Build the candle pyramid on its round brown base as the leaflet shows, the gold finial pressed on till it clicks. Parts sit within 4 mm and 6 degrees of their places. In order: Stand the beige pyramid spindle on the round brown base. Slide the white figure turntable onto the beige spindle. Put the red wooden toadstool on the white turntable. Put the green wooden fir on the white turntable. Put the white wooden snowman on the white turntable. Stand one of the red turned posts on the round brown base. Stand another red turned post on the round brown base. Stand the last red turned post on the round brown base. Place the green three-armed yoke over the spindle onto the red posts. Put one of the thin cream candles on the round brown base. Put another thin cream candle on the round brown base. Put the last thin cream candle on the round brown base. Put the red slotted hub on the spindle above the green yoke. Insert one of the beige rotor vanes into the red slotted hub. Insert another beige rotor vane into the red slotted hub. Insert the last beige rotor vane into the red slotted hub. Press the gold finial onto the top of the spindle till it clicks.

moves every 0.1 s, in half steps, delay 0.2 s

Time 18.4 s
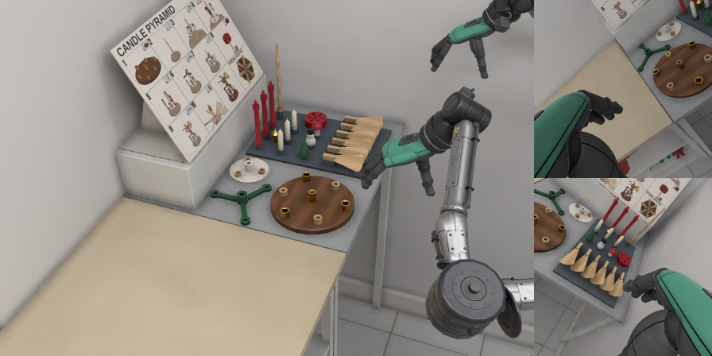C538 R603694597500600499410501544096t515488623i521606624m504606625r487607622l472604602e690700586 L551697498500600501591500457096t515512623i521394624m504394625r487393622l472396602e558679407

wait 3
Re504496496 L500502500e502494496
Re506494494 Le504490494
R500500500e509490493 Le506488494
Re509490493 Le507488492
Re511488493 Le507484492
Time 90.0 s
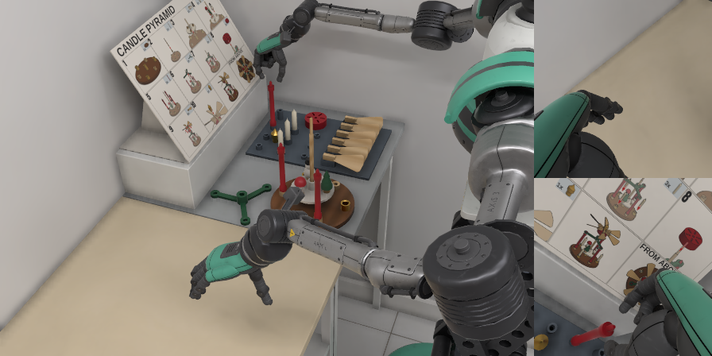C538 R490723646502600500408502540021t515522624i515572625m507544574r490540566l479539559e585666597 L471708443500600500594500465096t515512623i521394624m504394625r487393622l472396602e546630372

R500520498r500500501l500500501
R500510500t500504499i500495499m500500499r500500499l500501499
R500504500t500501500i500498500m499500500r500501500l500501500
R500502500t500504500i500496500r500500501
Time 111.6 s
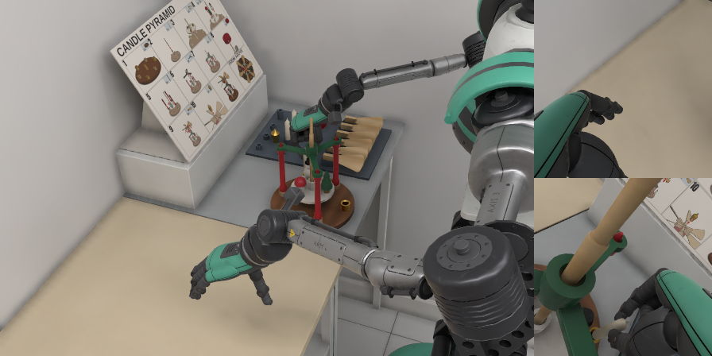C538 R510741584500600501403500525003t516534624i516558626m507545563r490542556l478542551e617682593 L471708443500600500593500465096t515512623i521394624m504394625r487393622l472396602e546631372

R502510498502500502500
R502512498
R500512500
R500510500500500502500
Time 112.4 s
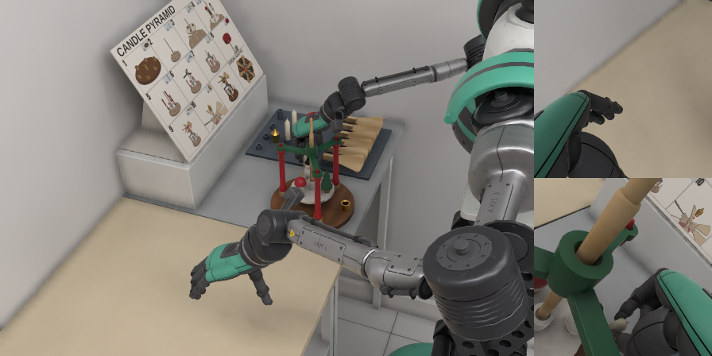C538 R510746583498600502403498525003t516534624i516558626m507545563r490542556l478542551e617684591 L471708443500600500593500465096t515512623i521394624m504394625r487393622l472396602e546631372

hold
R500500502
hold
hold
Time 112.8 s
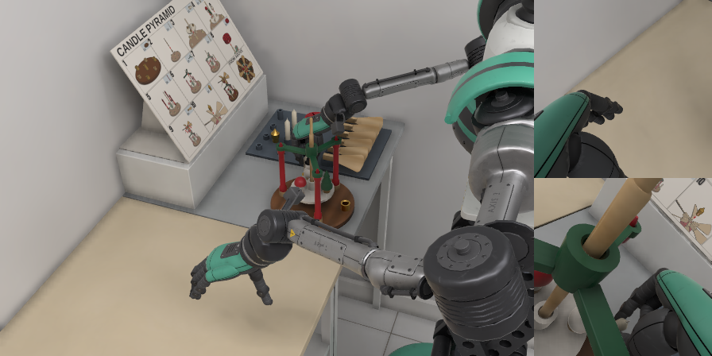C538 R510747583497600502403497525003t516534624i516558626m507545563r490542556l478542551e618684591 L471708443500600500593500465096t515512623i521394624m504394625r487393622l472396602e546631372

R500500500
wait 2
Rt501506499i501494498
R500498502t501500500i500499500
Rt500499500i500501500
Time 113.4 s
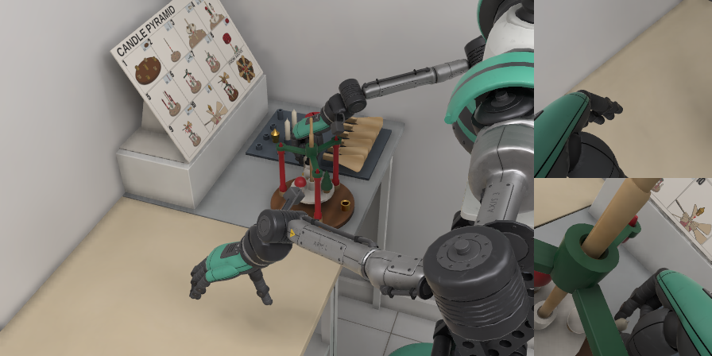C538 R510747583498600502403497525003t516534624i516558626m507545563r490542556l478542551e618684591 L471708443500600500593500465096t515512623i521394624m504394625r487393622l472396602e546631372

R498498500t500499500i500502500
Rt500498500i500502500
R500496500t500498500i500503500
R502484500t499494500i499507500m500498503r500500503l500499503
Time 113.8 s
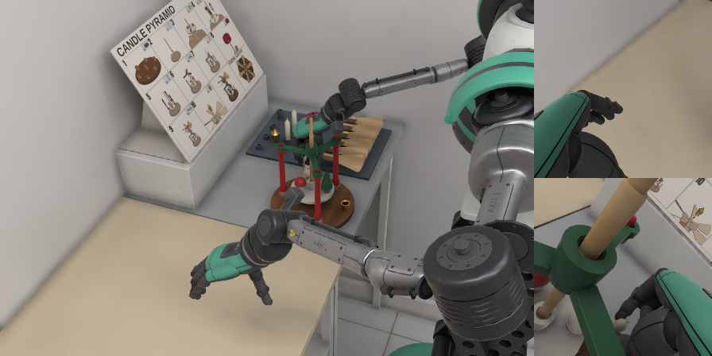C538 R510746583498600502403497525006t516532624i516560626m507545563r490542556l478542551e618684591 L471708443500600500593500465096t515512623i521394624m504394625r487393622l472396602e546631372

R500468502t499499500i499503500m500499503r500499504
R498452506500502500500t499495500i499506500m500499507r500498508l501498506
R495442518500508498500t500497500l500499503
R489446545500520498500t500497500l500500503
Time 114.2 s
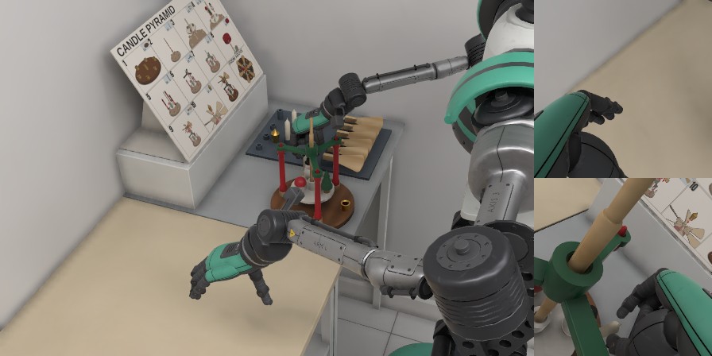C538 R510740584497600502403497525012t515528624i515565626m507544566r490541560l478541554e618682593 L471708443500600500593500465096t515512623i521394624m504394625r487393622l472396602e546631372

R483458573500532498500m500500502r500500502l500500502
R475470599500544498500m500500502r500500502
R472480614498552498500m500500502
R472504618498554498500m500500502l500500501
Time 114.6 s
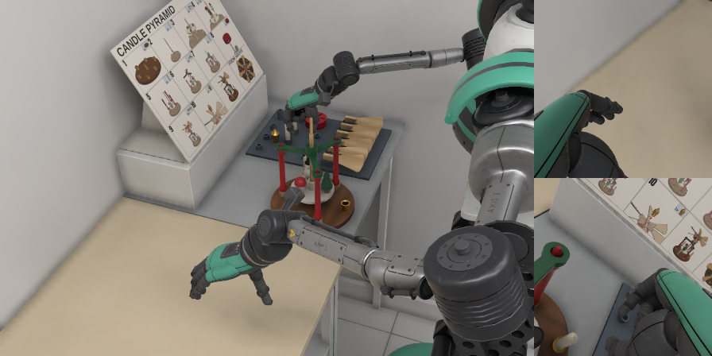C538 R506730602500600502414499551016t515525624i515569626m507543571r490540565l478540558e614681594 L471708443500600500594500465096t515512623i521394624m504394625r487393622l472396602e546631372

R472528612500550498500m500500502
R478538593500542498500m500500502
R483538569500532498500l501499501
R491534540502518500500
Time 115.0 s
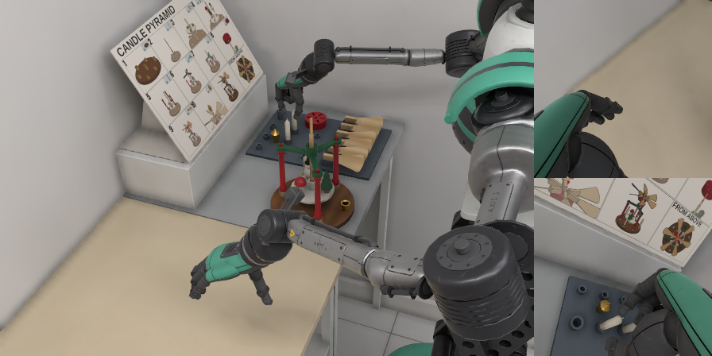C538 R501736624502600500436502577016t515525624i515569626m507543574r490540566l478540559e601682591 L471708443500600500593500465096t515512623i521394624m504394625r487393622l472396602e546631372

R497530516
R500520504502502500500
hold
hold
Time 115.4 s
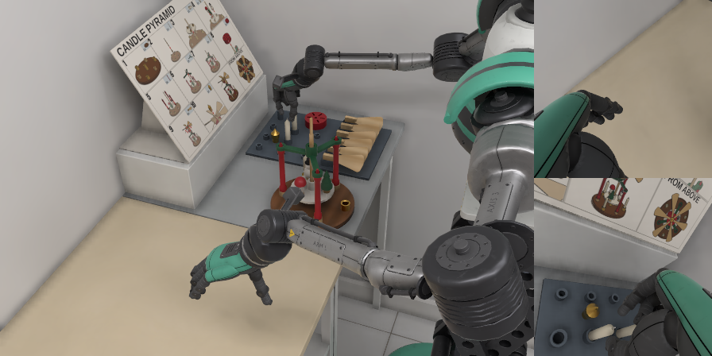C538 R500741627502600500441501581016t515525624i515569626m507543574r490540566l479539559e597682589 L471708443500600500594500465096t515512623i521394624m504394625r487393622l472396602e546631372

hold
R502512500
R504526500500500502500
R502532500
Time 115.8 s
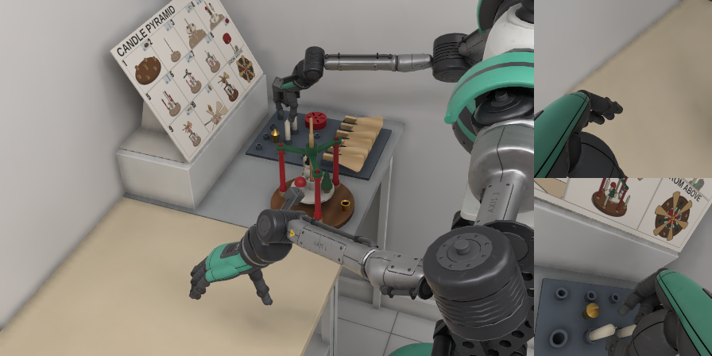C538 R500742627502600500441501581016t515525624i515569626m507543574r490540566l479539559e597682589 L471708443500600500594500465096t515512623i521394624m504394625r487393622l472396602e546631372

R500528500t500503500i500495500
R500518500t500505500i500494500
R500508500t500505500i500493500
R500506500t500505500i501493500
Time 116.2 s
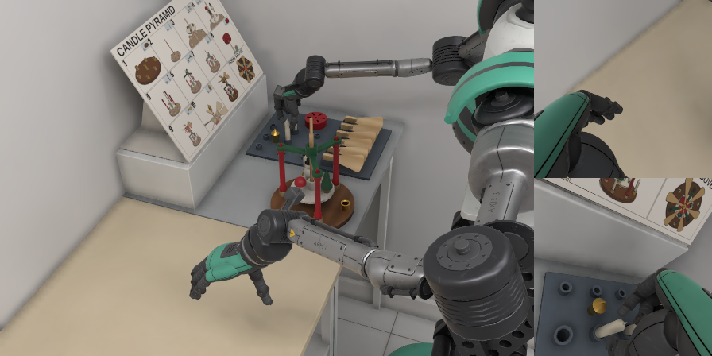C538 R500748627502600500441501581012t515528624i515565626m507543574r490540566l479539559e596683587 L471708443500600500593500465096t515512623i521394624m504394625r487393622l472396602e546631372

R500504500t500504500i501493500
Rt500504500i501493500
Rt500502500
Rt500504499i501494498
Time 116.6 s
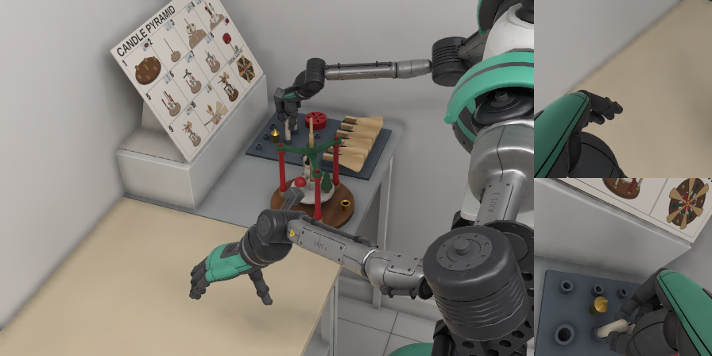C538 R500749627502600500441501581004t515532625i516558627m507543574r490540566l479539559e596683587 L471708443500600500593500465096t515512623i521394624m504394625r487393622l472396602e546631372

Rt500509497i501490496m500500497r500500498l500500498
Rt501513496i502488495r500500497
Rm500500497l501500497
R500498500t502513496i502488496m500500497r500500497
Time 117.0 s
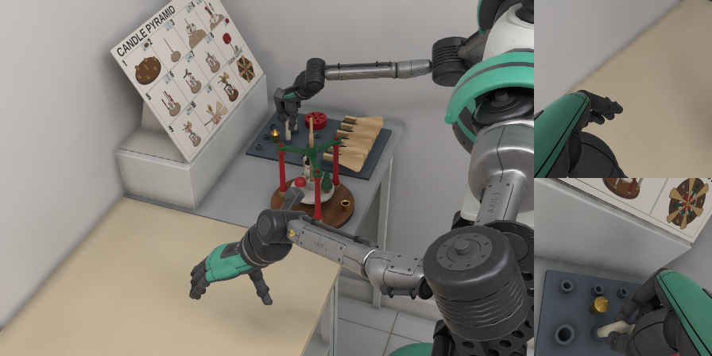C538 R500749627502600500441501581003t515532624i516556626m507544572r490540565l479539558e596683587 L471708443500600500593500465096t515512623i521394624m504394625r487393622l472396602e546631372

R500486500m500500497r500500497l501501497e503494508
R502470498m500500497r500500497e509492515
R510456497500502500500
R525450492i502487495m500500497r500500497l500500498
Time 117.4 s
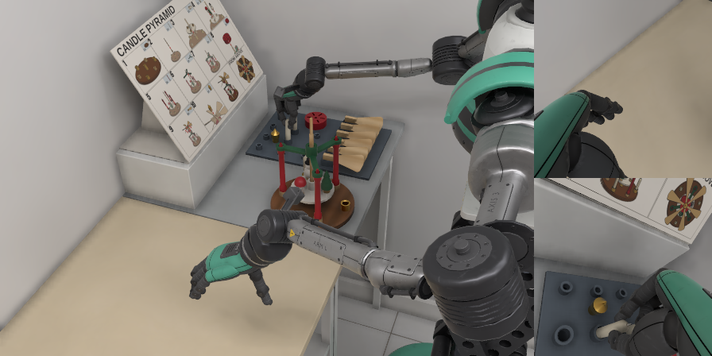C538 R500746627501600500441500581002t515533624i516557626m507544568r490540561l479540555e597682589 L471708443500600500593500465096t515512623i521394624m504394625r487393622l472396602e546631372

R551454481500502500500
R578464471500504500500
R601466463500504498500m500500497r500501498l500501498
R611464459498504498500
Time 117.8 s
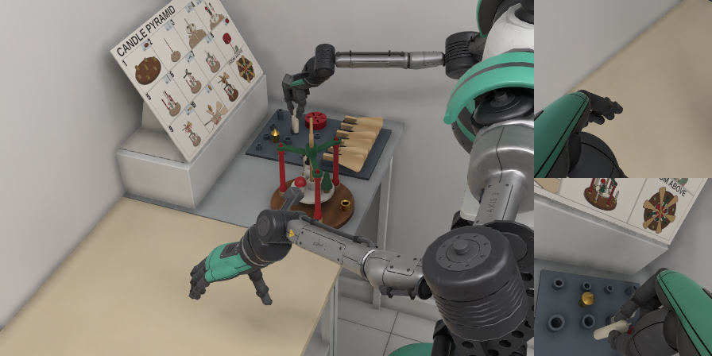C538 R513735623501600501443499582002t515533624i516556626m507544566r491540558l479540553e610682592 L471708443500600500593500465096t515512623i521394624m504394625r487393622l472396602e546631372

R613464455498504498500e609464521
R610464449498506498500m500501499r499501499l500501499e601454519
R597466432500506498500
R580470415500506498500
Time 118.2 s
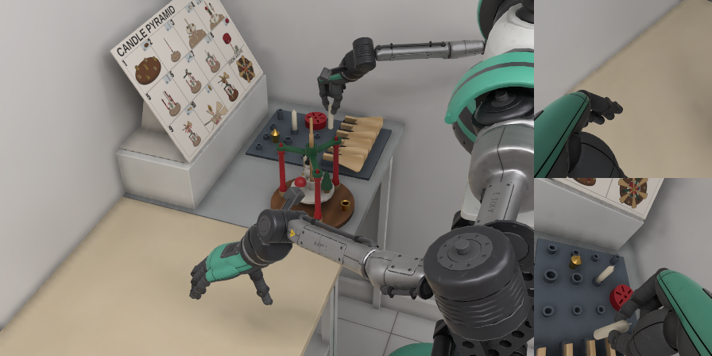C538 R534728614501600501446499584002t515533624i516556626m507544563r490541557l479541551e633675597 L471708443500600500593500465096t515512623i521394624m504394625r487393622l472396602e546631372

R553476397498508498500r500502499
R524484385498508498500
R492492379500508498500
R468498380500506498500
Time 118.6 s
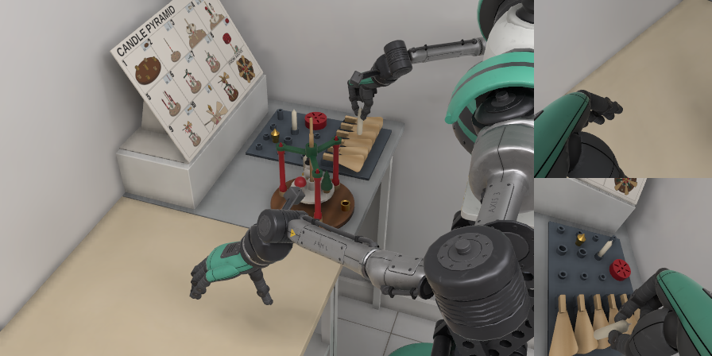C538 R546722593501600501451499587003t515533624i516556626m507545563r490543556l478542551e641676593 L471708443500600500594500465096t515512623i521394624m504394625r487393622l472396602e546631372

R454502381498506500500e414572442
R450506384498506500500
R455520397
R464538413498502500500
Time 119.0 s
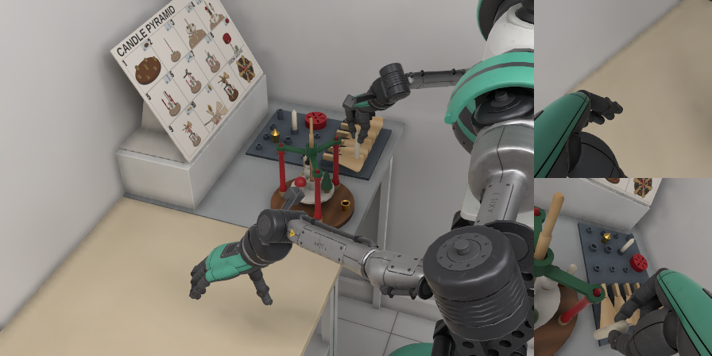C538 R538723567501600501455499589003t515533624i516556626m507545563r490543556l478542551e624691580 L471708443500600500594500465096t515512623i521394624m504394625r487393622l472396602e546631372

R478560442498502500500
R488574469e493510478
R497564488
R498542498
